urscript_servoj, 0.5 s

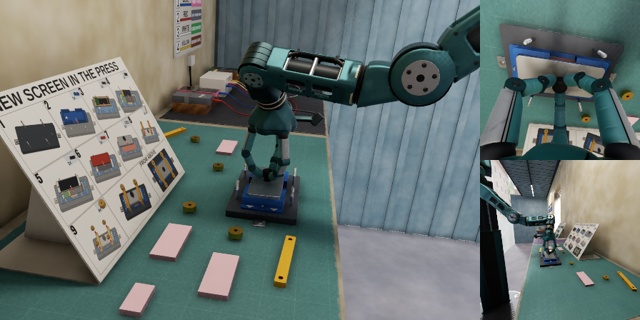R joints -55 39 55 -40 -100 -86, 419 361 61, -1 -1 -100, -71 71 0, 16, tips 0 -16 150, 13 8 150, -16 9 151. Torso joints 768. Base. Camera -340 639 408, 89 -25 -37, -25 -97 5
servoj([-0.9574, 0.6810, 0.9658, -0.6957, -1.7488, -1.4984])
rq_move(227)
set_thumb([0.000, -0.016, 0.150])
set_index([0.013, 0.008, 0.150])
set_middle([-0.016, 0.009, 0.151])
set_torso([0.768])
set_base([0.000, 0.000, 0.0000])

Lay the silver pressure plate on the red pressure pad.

servoj([-0.9573, 0.6805, 0.9699, -0.6962, -1.7515, -1.5008])
rq_move(217)
set_thumb([0.000, -0.019, 0.149])
set_index([0.015, 0.009, 0.151])
set_middle([-0.019, 0.010, 0.151])
set_base([0.000, 0.000, 0.0001])
